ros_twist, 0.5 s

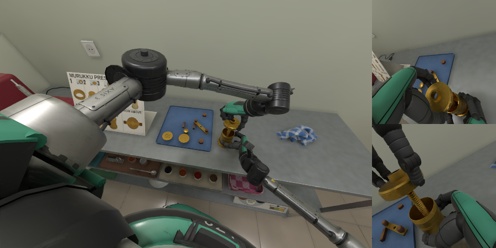R 495 -6 42, 36 79 -49, 91 -42 0, 50, tips 15 13 124, 24 76 125, 6 78 125, -10 43 56, -22 42 51. L 493 -2 161, -1 0 -100, -57 -82 1, 62, tips 15 -7 124, 23 -85 125, 6 -83 125, -10 -43 55, -22 -42 51. Base. Head 23 46. Camera 102 31 559, 59 27 -76, 39 -92 -3

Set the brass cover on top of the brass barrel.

right_twist: {linear: {x: 0.000, y: 0.000, z: 0.000}, angular: {x: 0.00, y: 0.00, z: 0.00}}
right_gripper: {position: 0.035}
right_thumb: {thumb_x: 0.000, thumb_y: 0.000, thumb_z: 0.000}
right_index: {index_x: 0.000, index_y: 0.000, index_z: 0.000}
right_middle: {middle_x: 0.000, middle_y: 0.000, middle_z: 0.000}
right_ring: {ring_x: 0.000, ring_y: 0.000, ring_z: 0.000}
right_little: {little_x: 0.000, little_y: 0.000, little_z: 0.000}
left_twist: {linear: {x: -0.001, y: 0.000, z: -0.063}, angular: {x: 0.00, y: 0.00, z: 0.00}}
left_gripper: {position: 0.047}
left_thumb: {thumb_x: -0.001, thumb_y: 0.005, thumb_z: 0.000}
left_index: {index_x: 0.002, index_y: -0.003, index_z: -0.001}
left_middle: {middle_x: 0.000, middle_y: -0.002, middle_z: 0.000}
left_ring: {ring_x: 0.000, ring_y: 0.001, ring_z: 0.002}
left_little: {little_x: -0.001, little_y: 0.000, little_z: 0.002}
cmd_vel: {linear: {x: 0.000, y: 0.000}, angular: {z: 0.000}}
head: {pan: 0.00, tilt: 0.00}
